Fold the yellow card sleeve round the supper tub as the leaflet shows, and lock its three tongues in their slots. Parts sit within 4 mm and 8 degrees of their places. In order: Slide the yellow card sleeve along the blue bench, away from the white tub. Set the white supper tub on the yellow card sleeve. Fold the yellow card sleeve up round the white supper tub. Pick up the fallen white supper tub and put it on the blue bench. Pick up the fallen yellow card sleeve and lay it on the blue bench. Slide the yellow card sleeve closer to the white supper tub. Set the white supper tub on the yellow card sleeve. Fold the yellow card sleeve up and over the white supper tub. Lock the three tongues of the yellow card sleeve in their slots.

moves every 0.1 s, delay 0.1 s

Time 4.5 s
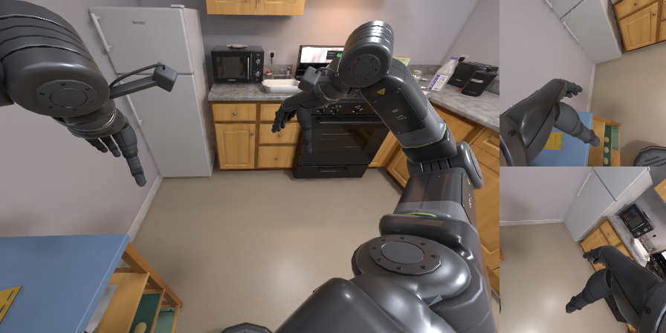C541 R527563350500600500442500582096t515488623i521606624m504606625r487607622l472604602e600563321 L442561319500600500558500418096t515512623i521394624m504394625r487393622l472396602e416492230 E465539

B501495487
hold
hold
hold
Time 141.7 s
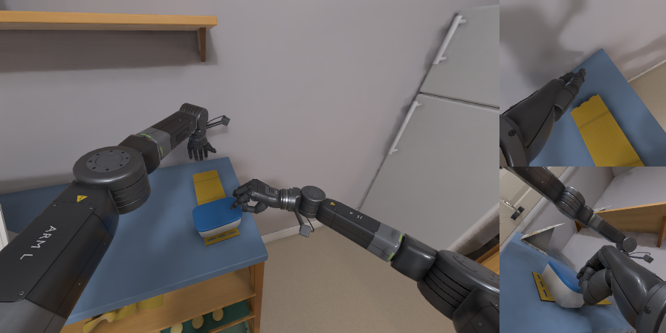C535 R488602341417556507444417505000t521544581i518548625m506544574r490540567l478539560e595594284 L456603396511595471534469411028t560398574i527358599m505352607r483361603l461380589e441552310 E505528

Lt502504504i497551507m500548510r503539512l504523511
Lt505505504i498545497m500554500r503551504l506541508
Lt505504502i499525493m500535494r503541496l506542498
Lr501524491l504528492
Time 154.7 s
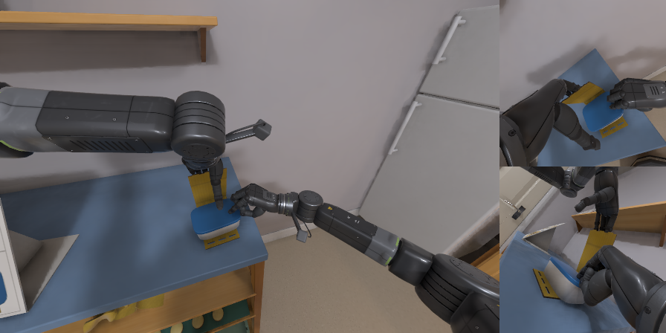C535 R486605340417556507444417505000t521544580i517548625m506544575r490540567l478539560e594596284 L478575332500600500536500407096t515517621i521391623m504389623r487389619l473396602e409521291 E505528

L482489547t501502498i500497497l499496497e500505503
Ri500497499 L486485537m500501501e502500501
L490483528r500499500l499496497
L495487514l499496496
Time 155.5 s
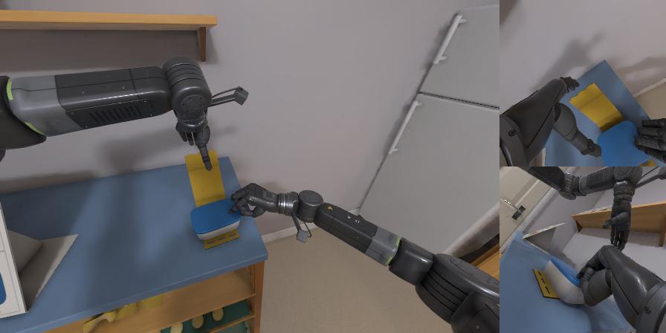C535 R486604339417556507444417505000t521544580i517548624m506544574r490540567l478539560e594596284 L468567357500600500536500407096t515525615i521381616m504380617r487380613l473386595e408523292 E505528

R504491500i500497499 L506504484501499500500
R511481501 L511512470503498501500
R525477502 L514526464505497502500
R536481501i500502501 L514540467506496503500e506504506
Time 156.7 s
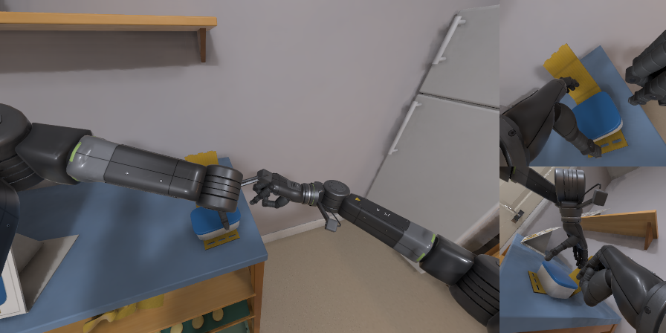C535 R502596341417556507444417505000t521544580i518547624m506544574r490540567l478539560e604589280 L476598339493599514543516411096t515526615i521381616m504380617r487380613l473386595e415530299 E505528

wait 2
L500508499
L499517498
L499524497499501500500
L499524497
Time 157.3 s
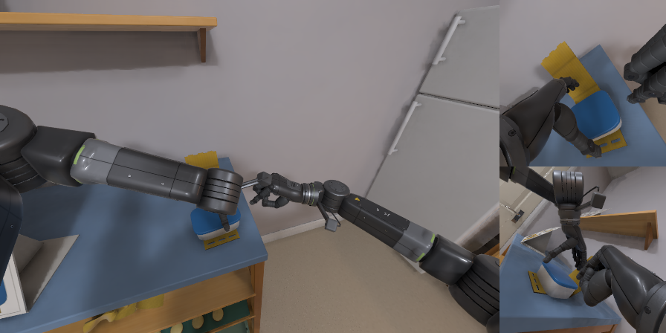C535 R502596341417556507444417505000t521544580i518547624m506544574r490540567l478539560e604589280 L476600339494599514543516411096t515526615i521381616m504380617r487380613l473386595e416532300 E505528

L499523498500501500500
L499520498
L500512498500501500500
L500504499e502500501
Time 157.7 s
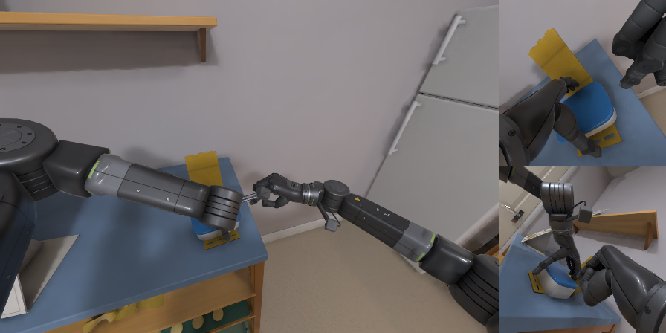C535 R502596341417556507444417505000t521544580i518547624m506544574r490540567l478539560e604589280 L476610338493599514542515410096t515526615i521381616m504380617r487380613l473386595e416537302 E505528

hold
hold
hold
Lt500496503i500505504m500506504r500506504l499513509
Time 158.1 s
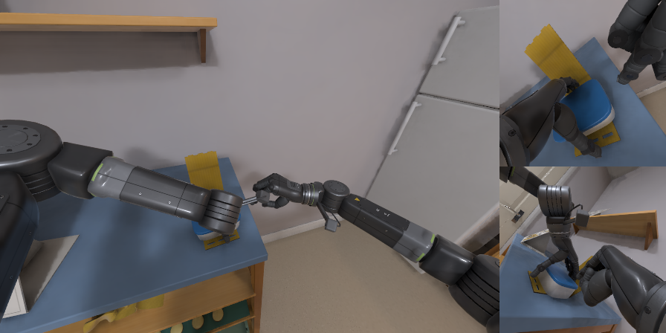C535 R502596341417556507444417505000t521544580i518547624m506544574r490540567l478539560e604590280 L476612338494599514541515410096t515526615i521381616m504380617r487380613l473386595e417537303 E505528

Lt500489507i500511507m500512507r500512507l500517511
R500499499 Lt500488507i500512508m500513507r500513507l500515509
Li500513507m500513505r500512505l500509504
Lt500492503i500501500m500512502r500511502l500510504
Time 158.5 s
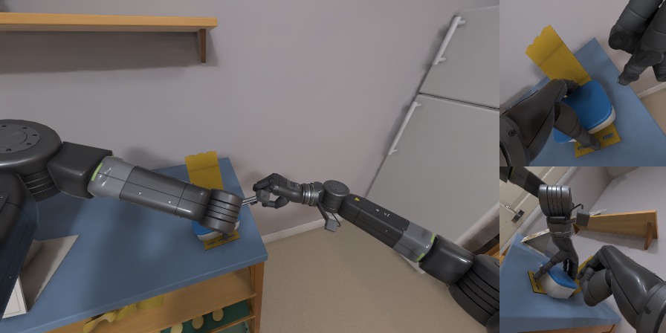C535 R502596341417556507444417505000t521544580i518547624m506544574r490540567l478539560e604590280 L476611338493599514541516410096t515516621i521390622m504392624r487392620l473402605e417537303 E505528

Lt500498501m500511500r500510501l500506502
Lm500511500r500512500l500507502
Lt499491503i500507503m500499500r500501500l499494498
Lt500474506i500513504m500501501r500502500
Lt500459506i500518505m500504500r500503501
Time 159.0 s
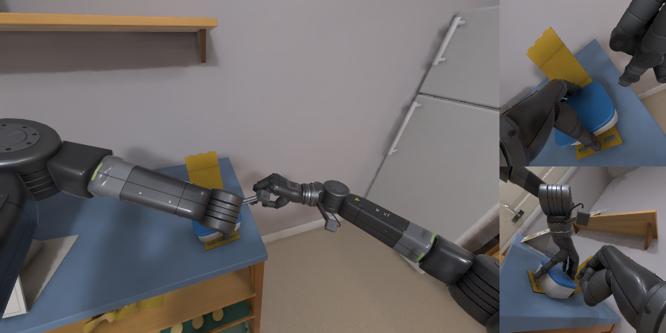C535 R502597341417556507444417505000t521544580i518547624m506544574r490540567l478539560e604590280 L476611339493599515541517410096t516519620i521392623m504402625r487400621l473408608e417537303 E505528

Lt500460504i500520505m500510500r501506501l499498499
L499502499t499467503i500522505m500512500r501509502l500501500
L499500499r501509502
L499498498500500500500
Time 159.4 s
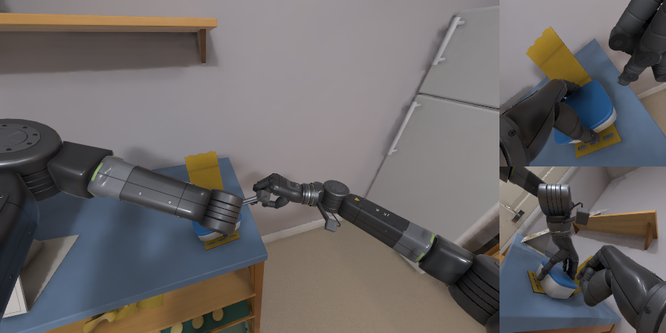C535 R502597341417556507444417505000t521544580i518547624m506544574r490540567l478539560e604590281 L476611339493599515541516410096t516507624i521392623m504399625r487397621l473404606e417537303 E505528

L500498496500502500500
L501498494500504499500
L501499494499504499500
L500500496
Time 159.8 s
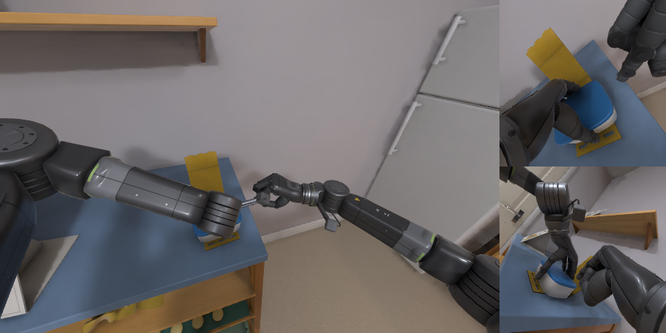C535 R502596341417556507444417505000t521544580i518547624m506544574r490540567l478539560e604590280 L476611337494599515538516409096t516508624i521393624m504399625r487397621l473405607e416537302 E505528

L500502498
L500503499
Lt497471502
hold
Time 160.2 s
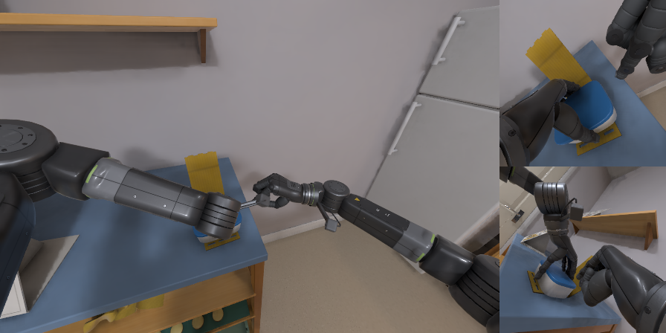C535 R502596341417556507444417505000t521544580i518547624m506544574r490540567l478539560e604590280 L476611337494599515537517409096t516507624i521393624m504399625r487397621l473405607e416537302 E505528

hold
L500503499t499486502i500510503m500506500r500504501
L500501499t501500500i500499500m500499500r500499500l500499500
L500490499t501501500
L500476499t500502500i500500499m500499500r500499500l500499499
L499462500499500499500t499502500i500497498m500499500r500498500l500498499e490480489
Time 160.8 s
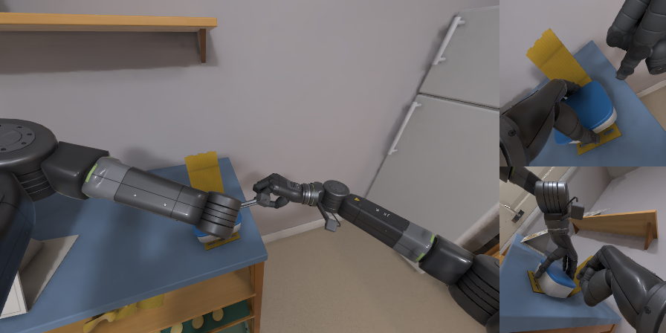C535 R502597341417556507444417505000t521544580i518547624m506544574r490540567l478539560e604590280 L476609337494599515537516409096t517509623i521391623m504396625r487396621l473404607e416537302 E505528

L497455501498500499500t500502500i500496497m500498500r500497500e488477486
L494448506494499498500t499508497i500490493m500492497r500492497l499491496e484477483
R498499499 L492443511492499497500t499513494i500485490m500487494r500490495l500486492e485478482
R489501499500499500500 L490441516491499496500t500514492i500486490m500487492r501491495l499484489e486481483
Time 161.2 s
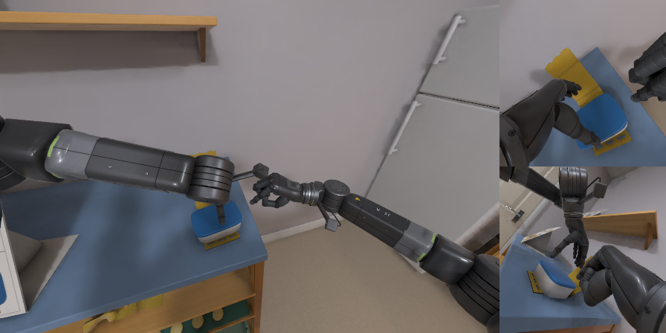C535 R502596341417556507444417505000t521544580i518547624m506544574r490540567l478539560e604589280 L475594338495599512538513408096t516513623i521390622m504394625r487392621l473401605e411528297 E505528

R477503497500498500500 L489442520493499497500t499509494i500492494m500491494r500491494e491484486
R466506496500498500500 L486449527495499498500i500499499l499494495e496489491
R463508496500498500500 L484457534497500499500t499500499i500503501l499496496e500492495
R469511496501498500500 L484471537i500504503m500499500
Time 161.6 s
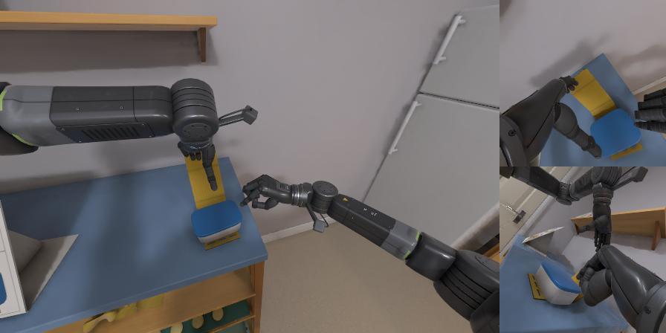C535 R493598340417556505444417504000t521544580i518547624m506544574r490540567l478539560e600591283 L471570347500600501539501408096t515526615i521378613m504381617r487380613l472386595e408522291 E505528

R479512496 L486485533
R490509497 L492496520
L497498507
hold
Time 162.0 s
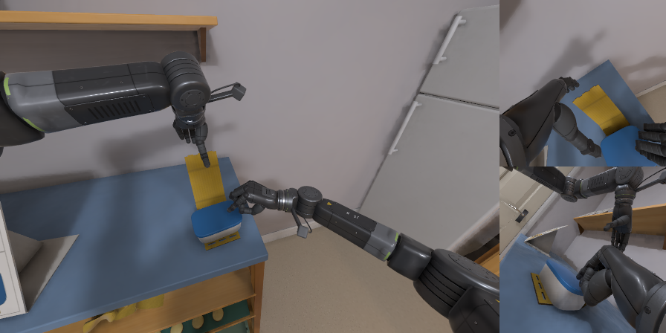C535 R485602339417556504444417502000t521544580i518547624m506544574r490540567l478539560e594594285 L466565358500600500539500408096t515525615i521381616m504380617r487379613l472386595e409522291 E505528

L500499498
hold
R500499499
L500499502t500498502i500503502m500503502r500503502l499500500
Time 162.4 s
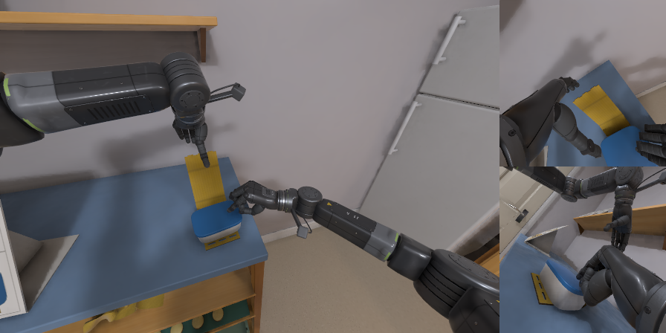C535 R485602339417556505444417502000t521544580i518547624m506544574r490540567l478539560e593594285 L466565358500600500539500408096t515526615i521381616m504380617r487379613l472386595e408522292 E505528

R500502500 L495499513501500500500t500496503i500501501m500501500r500504503
R500505500 L489500527503500501500t501487506i500507503m500504501
R500507501499500500500 L483501541504499502500t500498501i500501501m500502501l500499499
R500506501 L480502549505499502500t500494502i500505502m500502501e511508510
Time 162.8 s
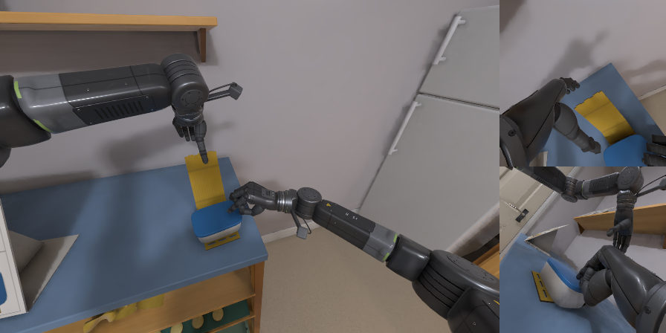C535 R485604339417556504444417502000t521544580i518547624m506544574r490540567l478539560e593594285 L463565365499600502539502408096t515518619i521385618m504383618r487383616l472388597e409523293 E505528

R500504500 L479502553506500502500t500506497i500498499m500500501e513510512
L479504551506500502500t500499500i500502501e514512513
R500502499t500499501 L481512543506500502500t500504498i500497499m500500501e511514512
Ri499501500 L485520533506500502500
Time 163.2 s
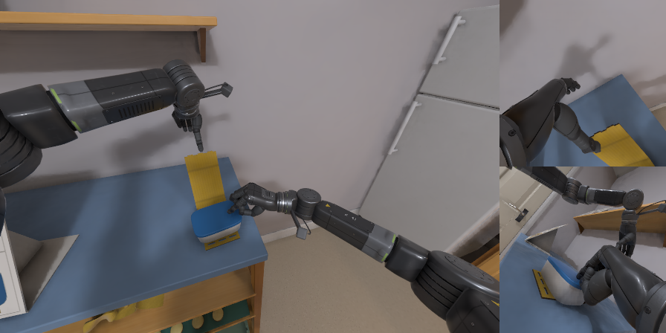C535 R485605340417556504444417503000t521545580i518547624m506544574r490540567l478539560e592595285 L455567385496600508540509409096t515519618i521386619m504383619r487383616l473388597e413527297 E505528

Rt501499501 L494524513t500503499
L503521494
Rt501498501i499502501 L511508475500500500500
L515495463499499499500
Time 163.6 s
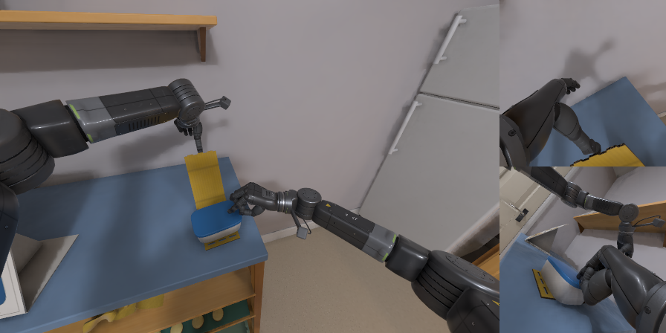C535 R485604339417556504444417503000t521545580i517547624m506544574r490540567l478539560e593595285 L453576389495599512539513409096t515522617i521384618m504384620r487383616l473388597e414532299 E505528

Rt500498501 L517486458498500499500e492487491
Ri500499500 L517487457497500499500e493486490
L518493457496500499500e495489492
L519500457495500498500e495492493
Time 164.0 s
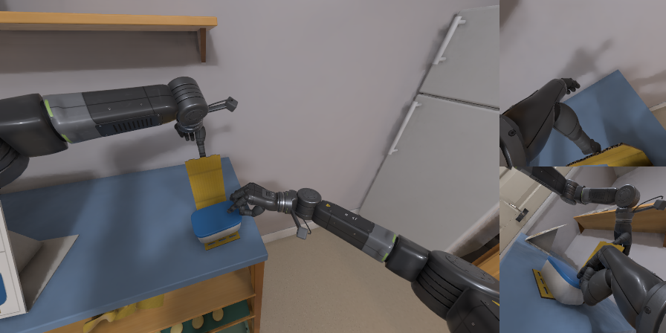C535 R486604340417556504444417503000t521544580i517549625m506544574r490540567l478539560e593595285 L459572373496599510540511409096t515522618i521384618m504384620r487383616l473388597e410528296 E505528

Rt500498501 L518504458495500498500
L518508458495500498500
L517513459495500498500
L516518461495500498500
